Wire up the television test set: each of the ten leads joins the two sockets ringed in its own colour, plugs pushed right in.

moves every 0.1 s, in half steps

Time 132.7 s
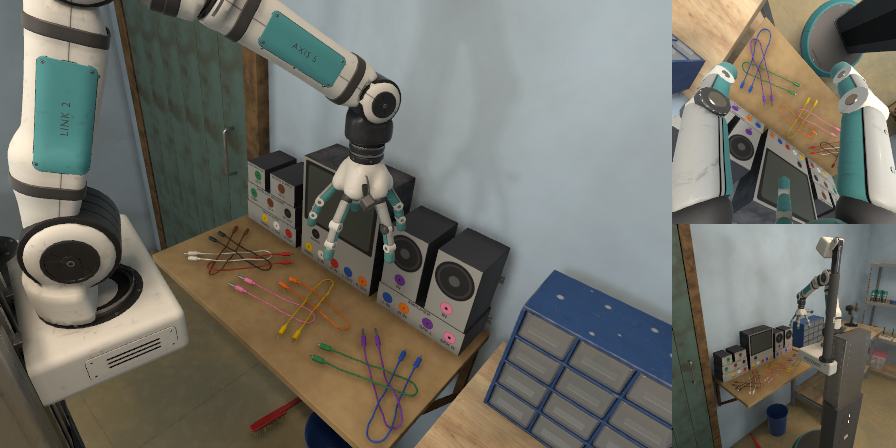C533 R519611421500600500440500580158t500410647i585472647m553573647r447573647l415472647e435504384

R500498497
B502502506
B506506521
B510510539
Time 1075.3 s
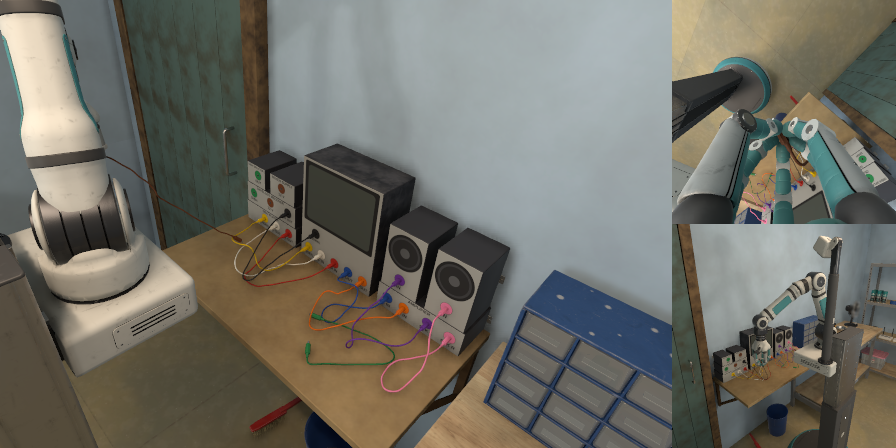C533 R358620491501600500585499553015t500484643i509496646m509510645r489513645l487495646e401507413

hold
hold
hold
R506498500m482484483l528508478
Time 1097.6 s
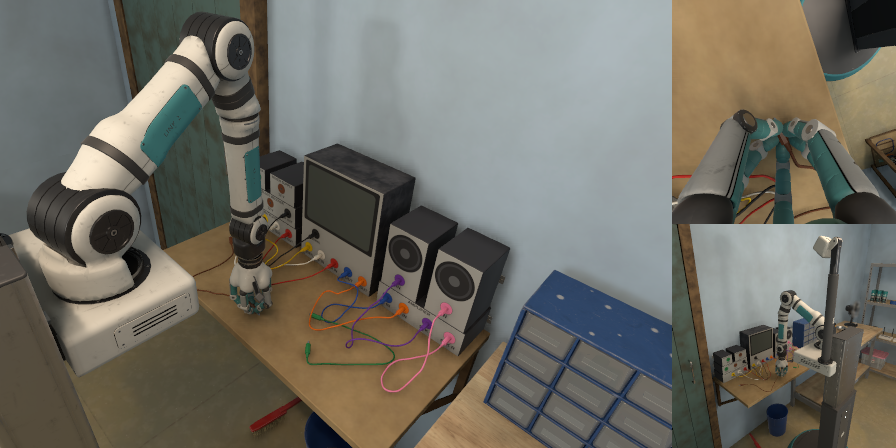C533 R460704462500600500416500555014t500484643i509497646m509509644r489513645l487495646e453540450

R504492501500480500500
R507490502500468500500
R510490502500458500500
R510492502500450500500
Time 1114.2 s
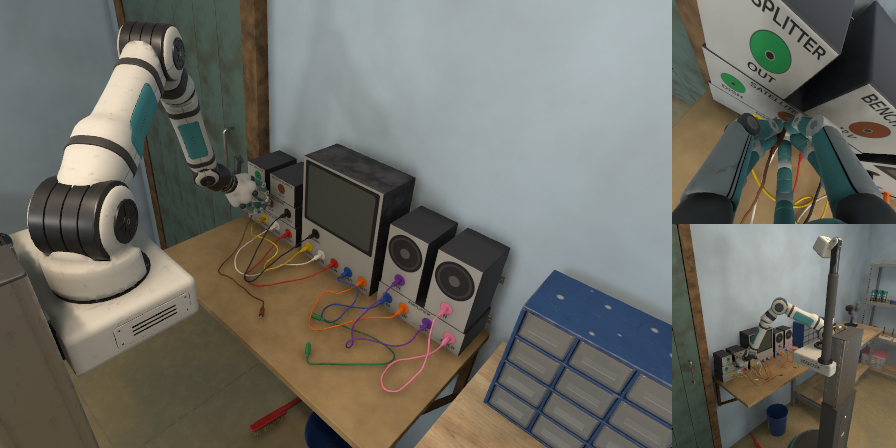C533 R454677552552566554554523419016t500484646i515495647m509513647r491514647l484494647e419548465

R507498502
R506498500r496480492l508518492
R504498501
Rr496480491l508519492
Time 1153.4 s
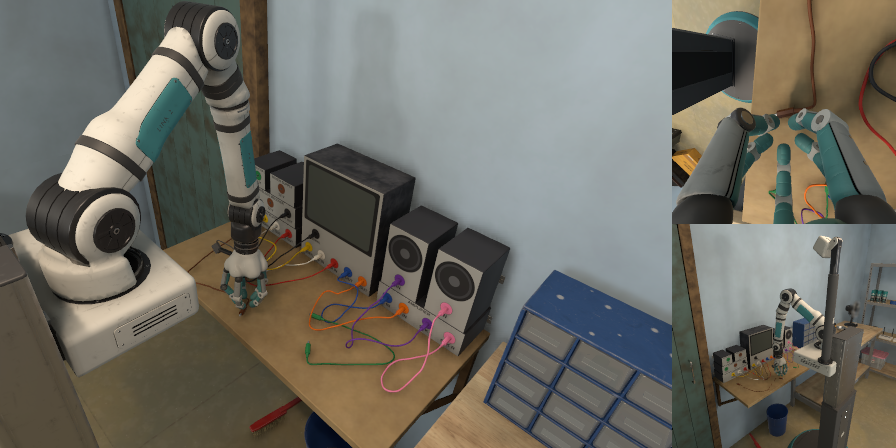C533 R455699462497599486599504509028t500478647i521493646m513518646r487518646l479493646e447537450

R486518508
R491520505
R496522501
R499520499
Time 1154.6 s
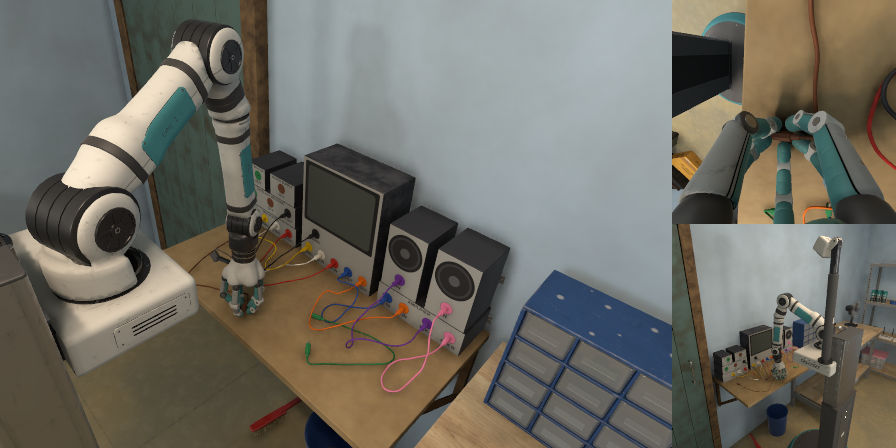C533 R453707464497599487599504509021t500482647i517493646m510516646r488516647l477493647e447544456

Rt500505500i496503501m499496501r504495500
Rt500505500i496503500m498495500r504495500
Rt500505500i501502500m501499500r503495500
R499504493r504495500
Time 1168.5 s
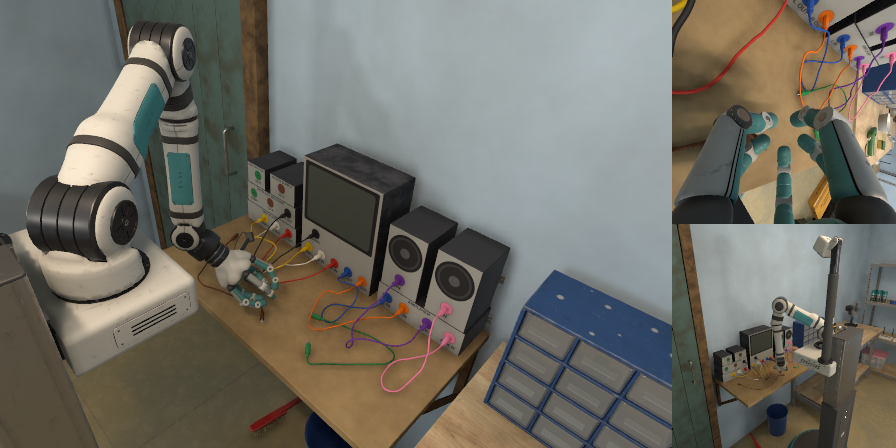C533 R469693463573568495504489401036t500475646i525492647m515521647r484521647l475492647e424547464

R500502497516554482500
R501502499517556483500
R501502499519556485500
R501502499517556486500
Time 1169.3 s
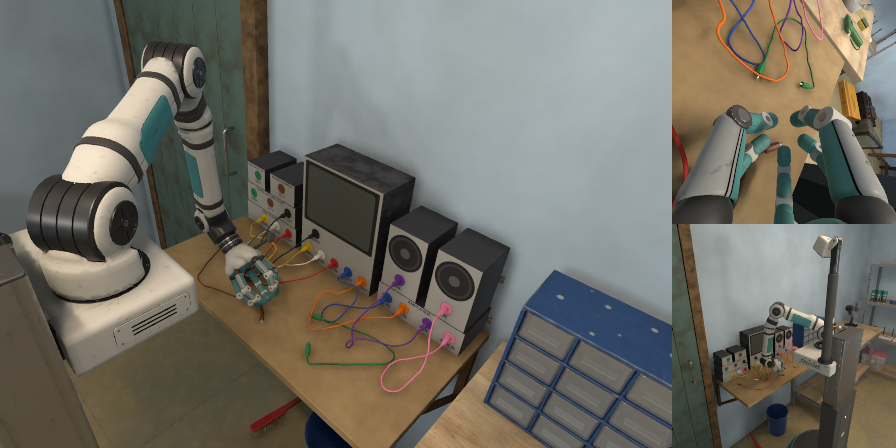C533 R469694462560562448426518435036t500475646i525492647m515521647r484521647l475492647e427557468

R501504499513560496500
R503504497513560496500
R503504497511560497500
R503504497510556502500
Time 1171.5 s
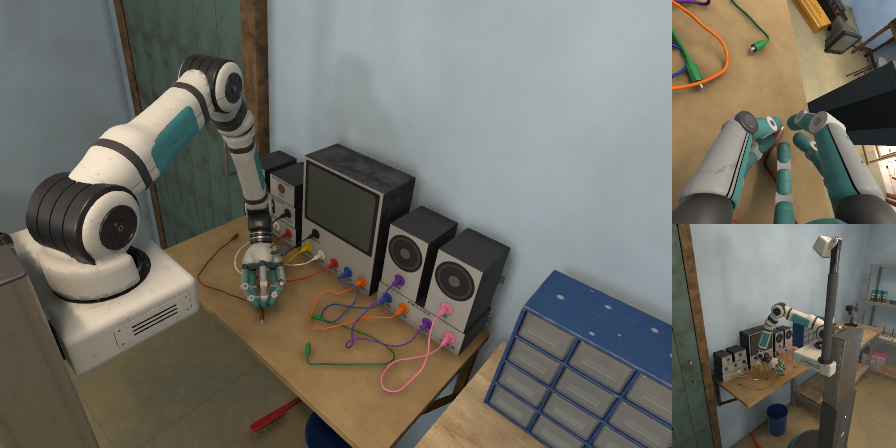C533 R467698460513569429403523504022t500482647i519494647m511516647r488516647l481494647e444561465

R496506496500504500500t500502499i496502498m498497498r503497498l503501498
R496506496501504501500t500509495i487504492m492489493r508489493l513504493
R496506496501504501500t500501500i499500500m499498500r501499500l502501500
R496508496500504500500t500505498i493502497m496495497r504495497l506502497
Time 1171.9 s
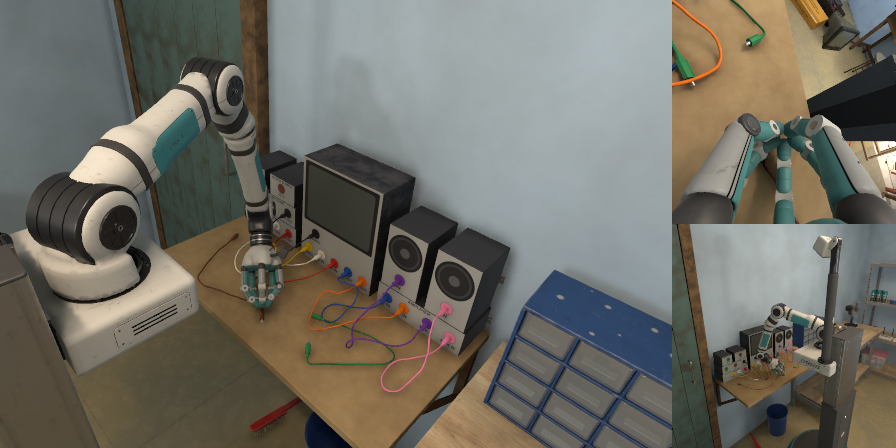C533 R466699460511569429403522507011t500486645i512496645m508511645r492510645l487496644e445563466

R496510496500504500500t500504498i493502497m496495497r504495497l505502497
R499512496t500498501i503499502m502502502r498502502l497499502
R500512497l496499503
R500514497
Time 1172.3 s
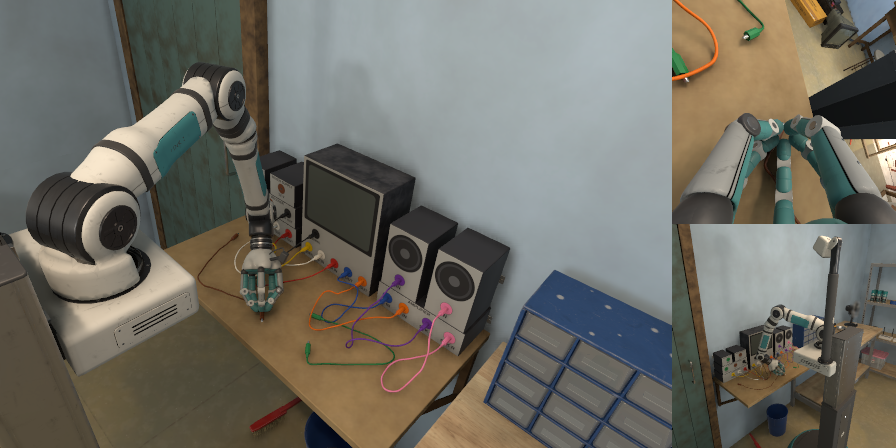C533 R466702460509569428403522509014t500485646i513495646m509512646r491512646l486495646e445565466

R500516497
R500514497
R500514497l498501501
R499514496r496499501
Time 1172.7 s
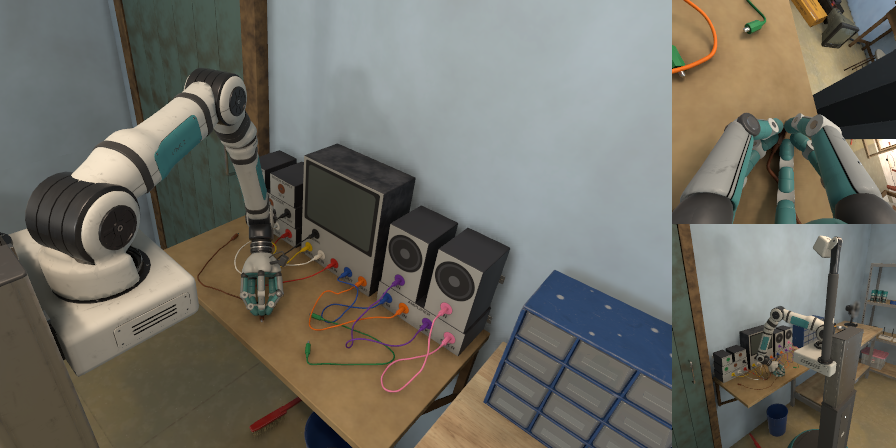C533 R466705460509569428403522509015t500484646i515495647m510512647r495513646l488493645e446568467

R500512497r495499501l497503501
Rr494500502l496504502
R500506494r492500502l495504502
Rr491500503l494505503
hold
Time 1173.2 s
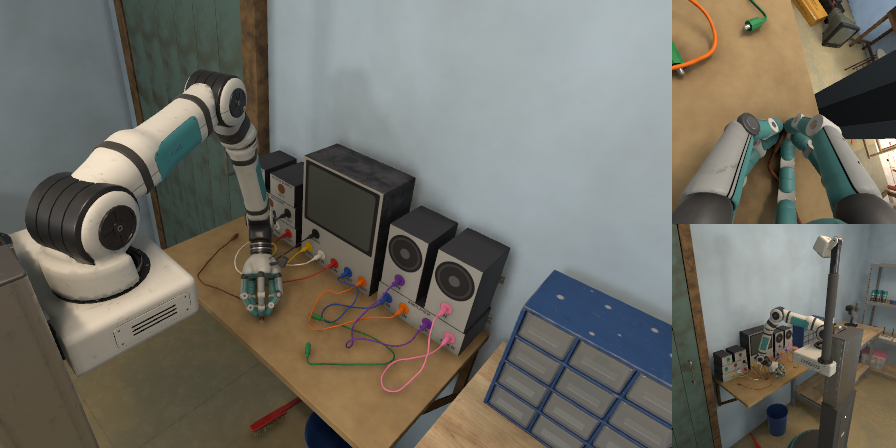C533 R466706460510569428403522509015t500484646i515495647m510512647r496514645l488492645e446569468

R500504494r490500503l493506503
R500498494m499500500r489500503
R500490494l492507503
R501482496r489498502l493508502
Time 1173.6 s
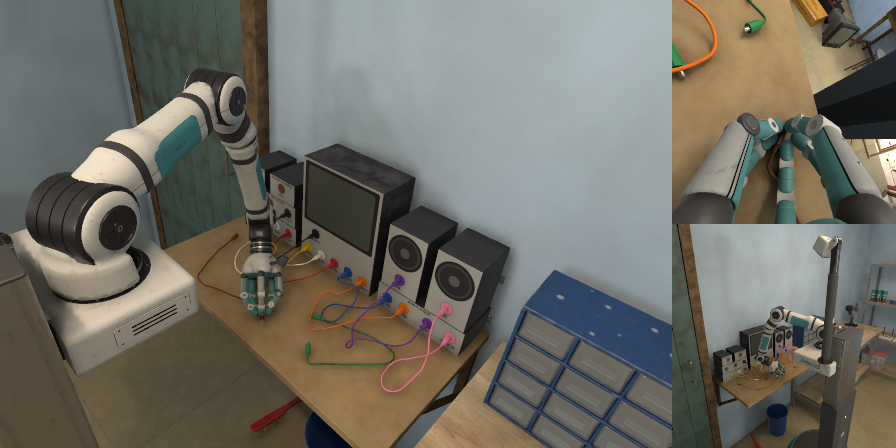C533 R466705460510569428403522509017t500484646i515495647m510513647r492515647l485493648e446568467

R500474497r490497501l495508501
R500462506500494500500r493495500l498507499
R497452514500484500500r497493499l502506498
R491444525500472500500r499492498l504505497
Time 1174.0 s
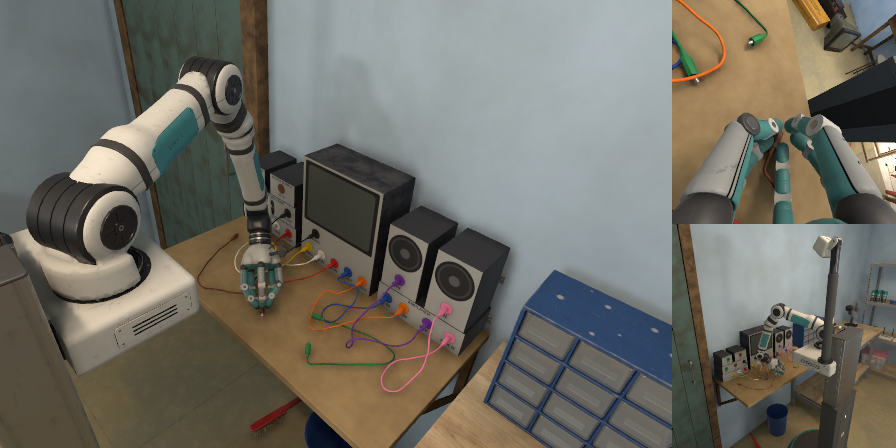C533 R466697461514569429403522503021t500484646i515495647m510512647r484518650l477496650e443561466

R485442534500462500500r501491496l506505496
R479450539500456500500r503490496l507505496
R474460542500454500500r503490495l507506496
R471468545500454500500r504490495l507506496
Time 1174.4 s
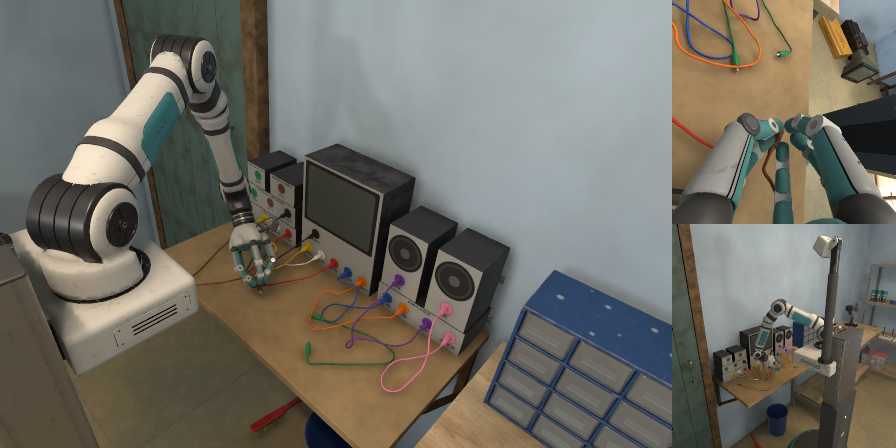C533 R462687471535569437407522472019t500484646i515495647m510512647r486516649l481494648e431552465

R469474543499454499500r504490495l507507496
R469478543499452499500r503489495l507507496
R468482545500452500500r503489495
R468484545500454500500r502489495
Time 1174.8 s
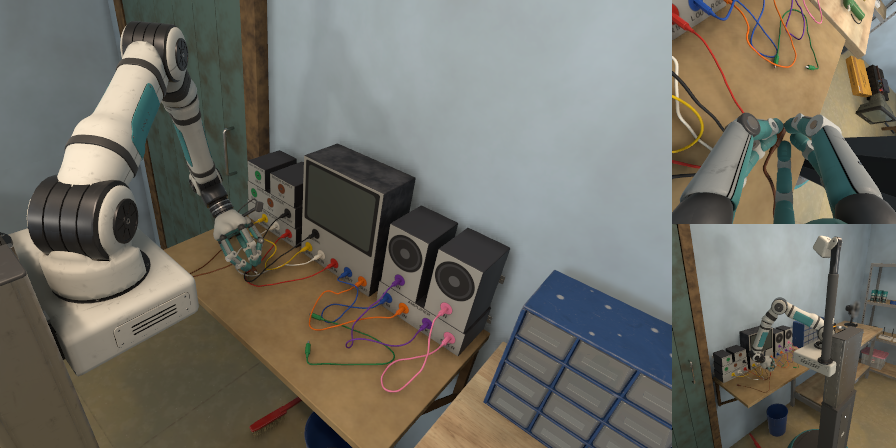C533 R456682482556569453423522440017t500484646i515495647m510512647r490515647l485493647e418548465

R468486545500454500500r502489495l505508497
R468488545500452500500r502488495l505509497
R468488547501452501500
R471490548501454501500r501488495l504510496
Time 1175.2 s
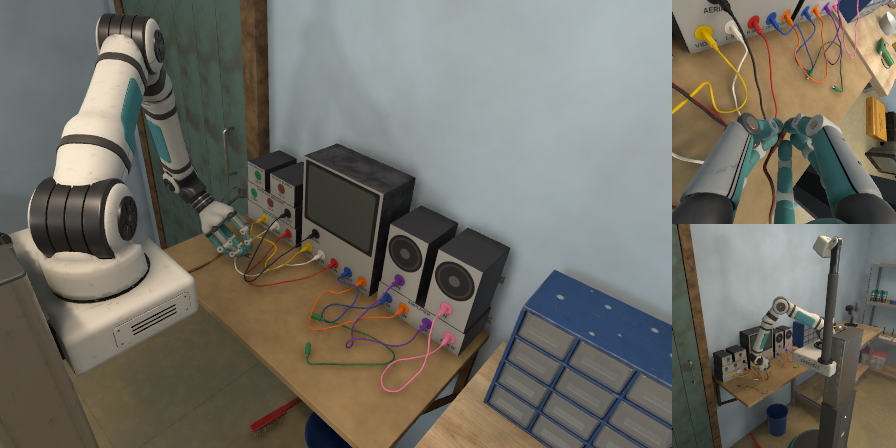C533 R449679493569569476449522417016t500484646i515495647m510512647r492514647l486493647e409545463

R472492546500454500500
R474492550500454500500r500488495
R476492550500454500500l503511497
R481492552501454499500r499487495
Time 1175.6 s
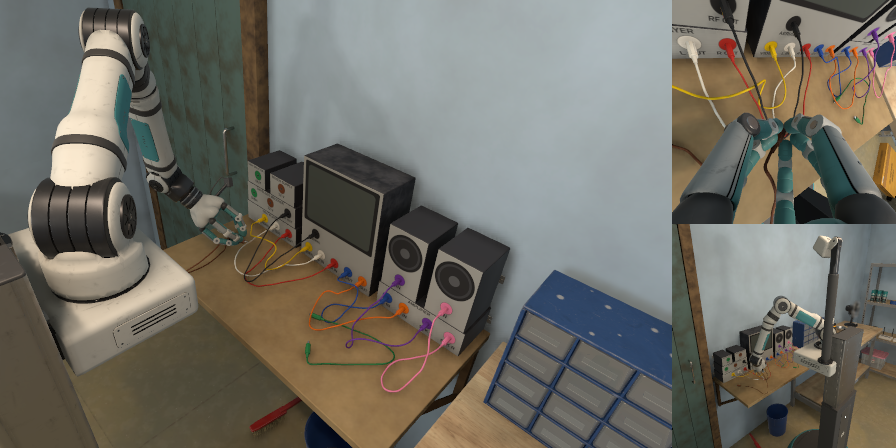C533 R443678506573569501481521404016t500484646i515495647m510512647r492514647l486493646e404543461

R483494555503454500500
R486494558501454501500r499487494l503512496
R493494559500454500500
R502496562500456500500r499486494
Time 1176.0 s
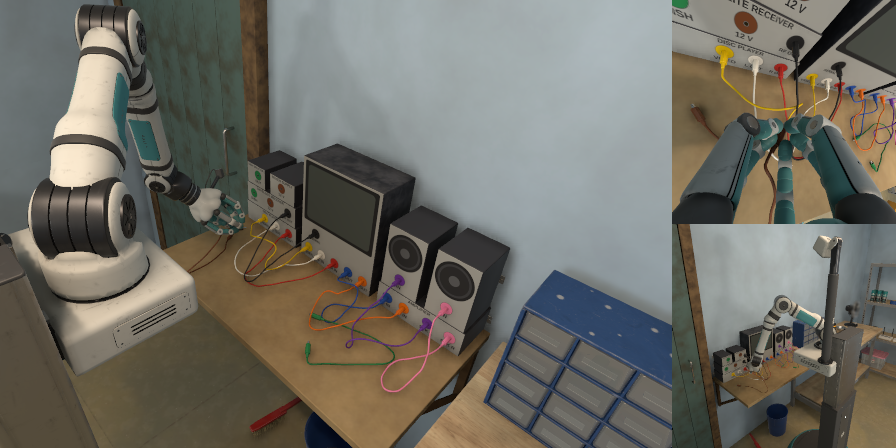C533 R440677520568569526516522404016t500484646i515495647m510512647r492514647l485493647e404542460

R510498565501460501500l504513496
R521498568503464500500
R528498570503466500500r498486494
R538498569501470501500r498485494
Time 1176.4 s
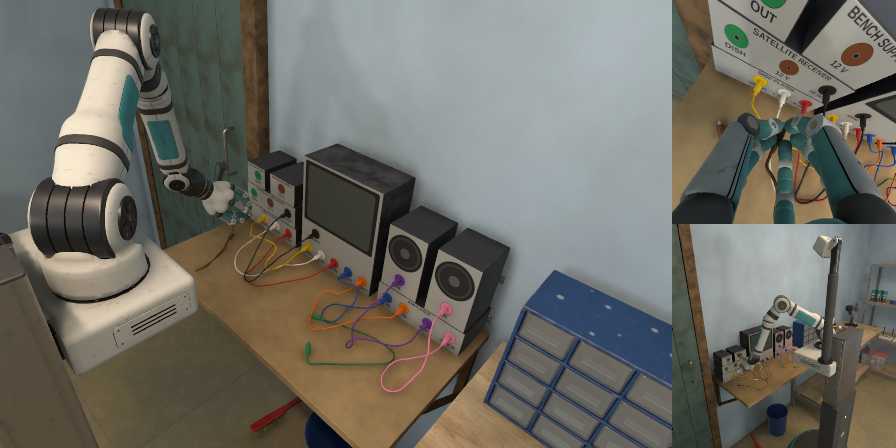C533 R443677536558568545542522412016t500484646i515495647m510512647r492514647l484494647e410543462

R544500563500476500500l505513495
R541500552500484500500
R533500537501490501500l505514495
R521498522
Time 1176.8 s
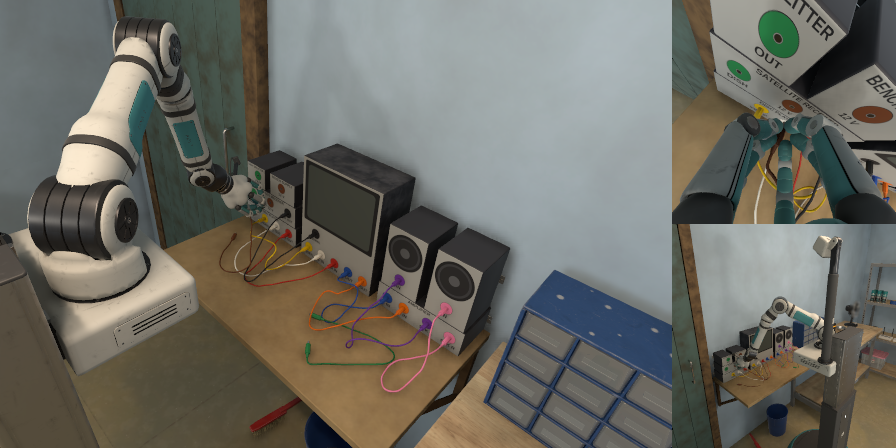C533 R451678549551569552554522418016t500484646i515495647m510512647r492514647l484494647e418547464

R510496510503498500500r497484494
Rl506514494
Rr497483493
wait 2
Rl507515494
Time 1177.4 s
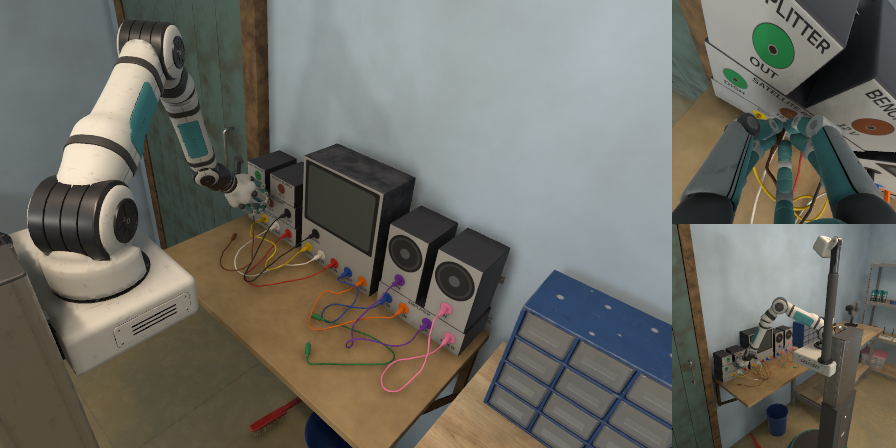C533 R453678550550568553554523419016t500484646i515495647m510512647r491514647l484494647e419547464

Rl507515493
Rr497482492l508515493
hold
hold
R503496500506502494500l508516493
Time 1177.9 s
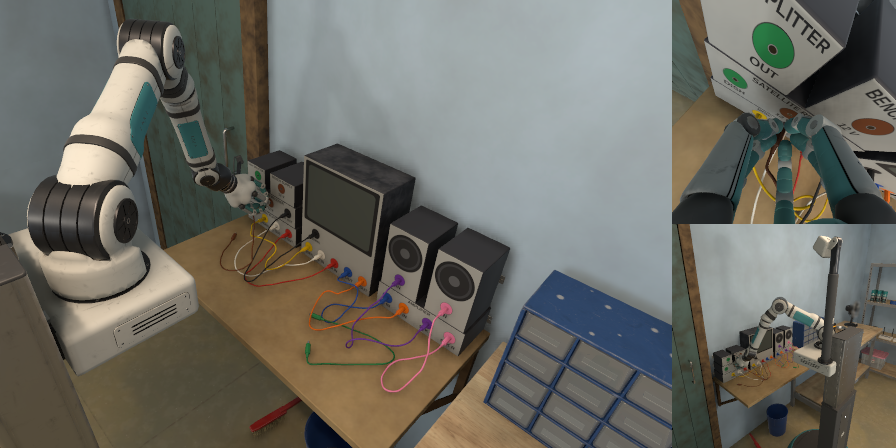C533 R453678551551568553554523419016t500484646i515495647m510512647r491514647l484494647e419547464

R506494503509502489500r497481492
R506494503507502490500l509516492
R507494504
R507496504
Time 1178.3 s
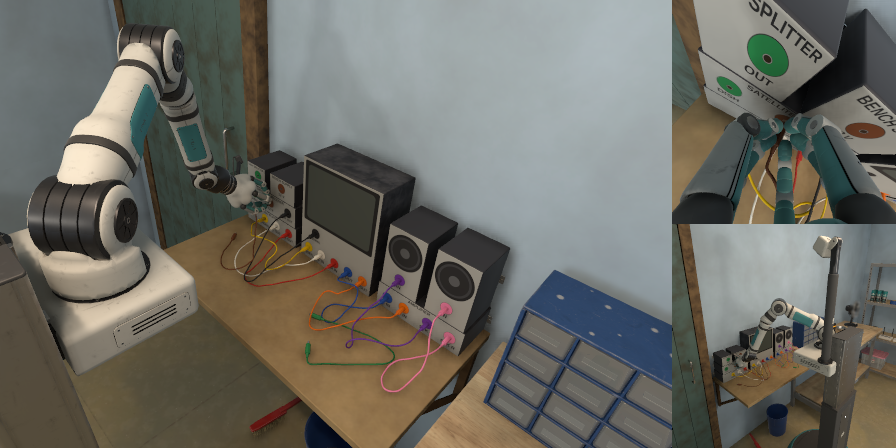C533 R454677552555563555554523419016t500484646i515495647m510512647r491514647l484494647e418549466

R504498501l510517492
R503496500r496480491
R504496501l510517491
hold
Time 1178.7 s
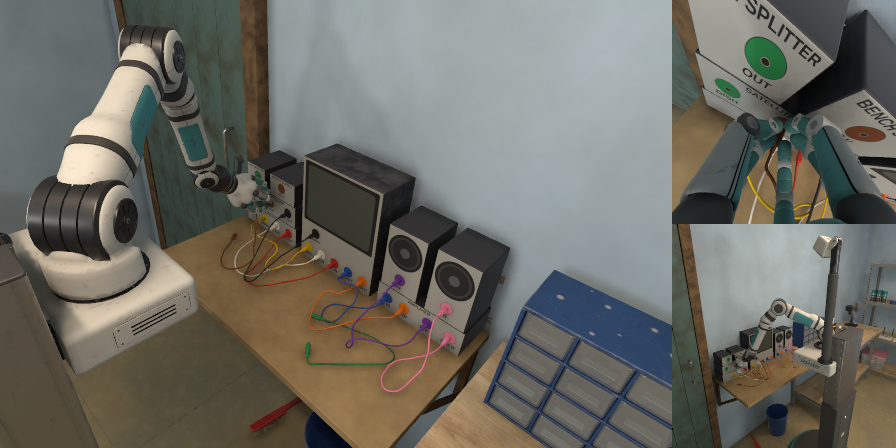C533 R455677553555563555554523419017t500484646i515495647m510512647r491514647l483494647e418549466

Rl511517491
hold
Rr497479490l511518490
Rl512518490
hold
Rr497478490
Rl512518489
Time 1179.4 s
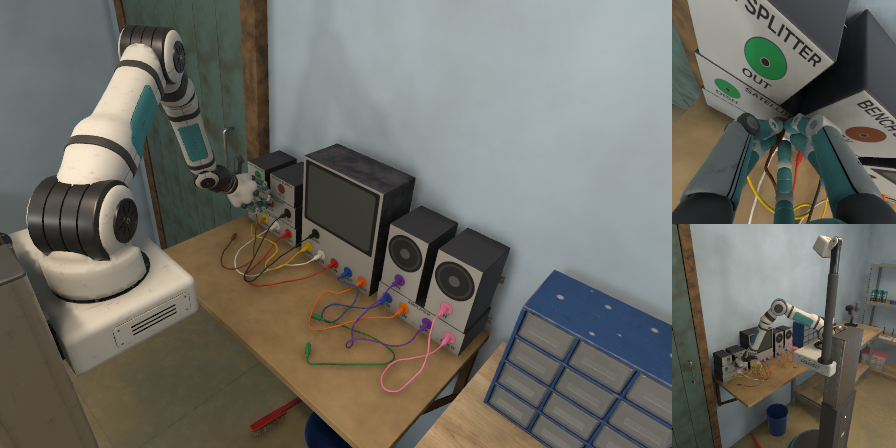C533 R455677553555563555554523419016t500484646i515495647m510512647r491514647l484494647e418550466

hold
Rl513519489
Rr497477489l513519489
hold
hold
Rl514519488
Rr497476489l514520488
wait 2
Rl515520487
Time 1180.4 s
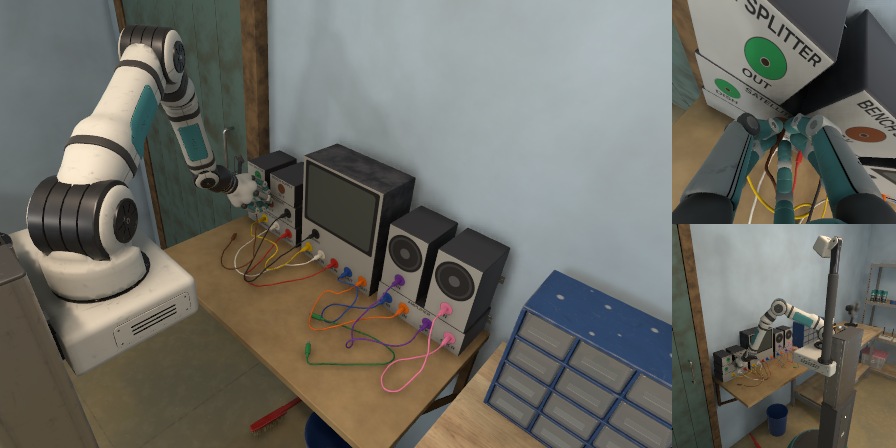C533 R455677553555563555554523419017t500484646i515495647m510512647r491514647l484494647e418550466

Rr498475488
hold
Rl515521487
hold
Rl516521486
Rr498474487
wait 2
Rl516522486
Rr498473487
Rl517522485
Rr498473486
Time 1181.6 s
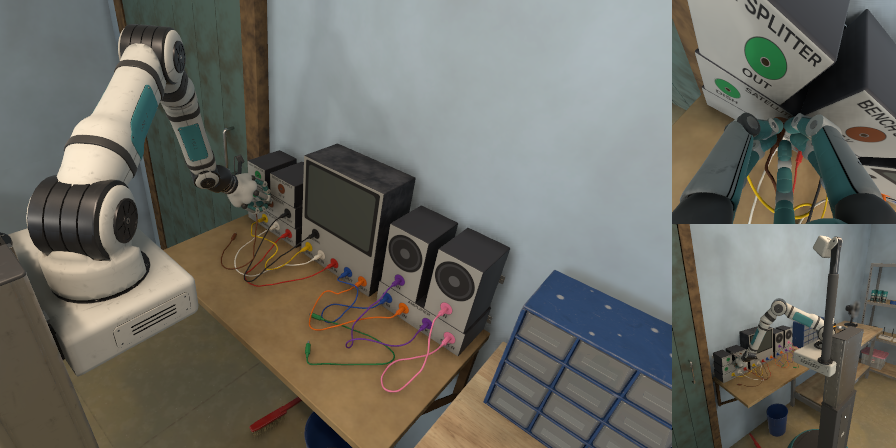C533 R455677553555563555554523419016t500484646i515495647m510512647r491514647l484494647e418550466

hold
hold
Rr498472486l517523484
hold
Rr498472485l518523484
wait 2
Rr497471485l518523483
Rl518524483
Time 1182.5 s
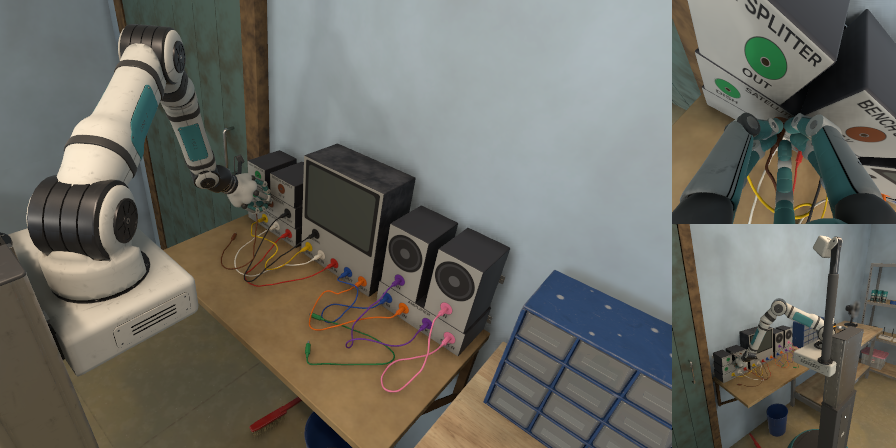C533 R455677553555563555554523419016t500484646i515495647m510512647r491514647l484494647e418550466

Rr497471484
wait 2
Rl519524482
Rr497470483
Rl519525482
hold
Rl519525481
hold
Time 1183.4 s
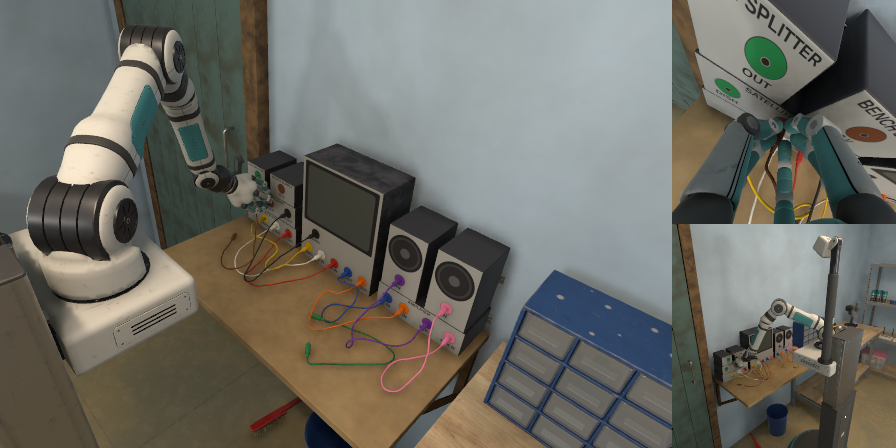C533 R455677553555563555554523419016t500484646i515495647m510512647r491514647l484494647e418550466

R503498500500500500500
R503498500503500497500r497469483l519526481
R504496499507500493500
R504494499510500490500r497469482l520526480
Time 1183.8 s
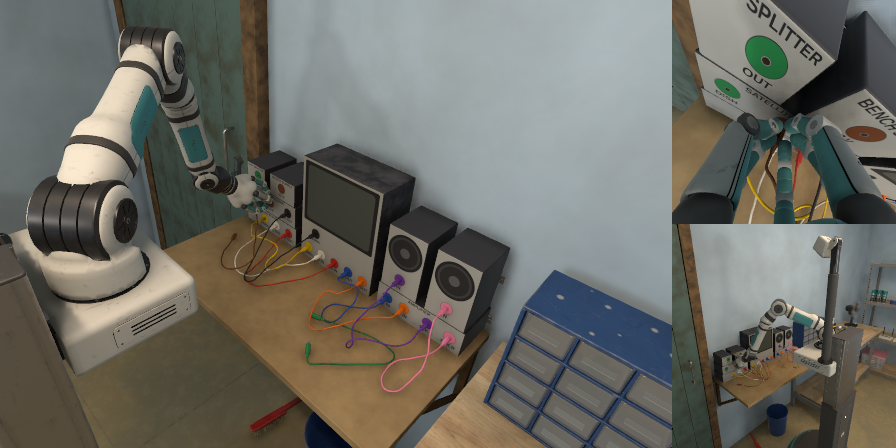C533 R455677553556561556555524420016t500484646i515495647m510512647r491514647l484494647e418550466

R503494500512500489500
R503494500510500490500
R504494501510500493500r497468482
hold
